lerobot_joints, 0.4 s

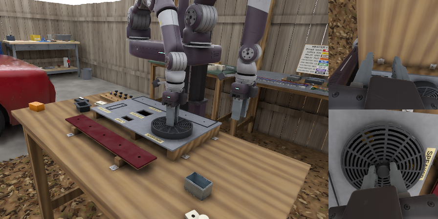R joints -65 60 26 61 0 32 -40, 259 243 91, 0 0 -100, 97 26 0, 26. L joints 80 16 58 105 21 0 -14, 103 432 133, 0 0 -100, 100 -6 0, 38. Torso joints 894. Base. Camera 834 717 413, -70 -63 -35, -68 73 5
{"right_j1.pos": -65.2, "right_j2.pos": 59.6, "right_j3.pos": 26.5, "right_j4.pos": 61.3, "right_j5.pos": 0.0, "right_j6.pos": 32.5, "right_j7.pos": -39.9, "right_grip.pos": 28, "left_j1.pos": 80.0, "left_j2.pos": 16.4, "left_j3.pos": 58.3, "left_j4.pos": 104.9, "left_j5.pos": 21.0, "left_j6.pos": 0.0, "left_j7.pos": -14.5, "left_grip.pos": 41, "t1.pos": 894.4, "forward.pos": 0.0, "left.pos": 0.0, "turn_left.pos": 0.0}

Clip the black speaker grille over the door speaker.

{"right_j1.pos": -65.2, "right_j2.pos": 60.9, "right_j3.pos": 26.3, "right_j4.pos": 60.4, "right_j5.pos": 0.0, "right_j6.pos": 32.2, "right_j7.pos": -39.9, "right_grip.pos": 0, "left_j1.pos": 80.0, "left_j2.pos": 16.7, "left_j3.pos": 58.1, "left_j4.pos": 105.0, "left_j5.pos": 21.0, "left_j6.pos": 0.0, "left_j7.pos": -14.5, "left_grip.pos": 41, "t1.pos": 894.3, "forward.pos": -0.2, "left.pos": 0.1, "turn_left.pos": 0.0}
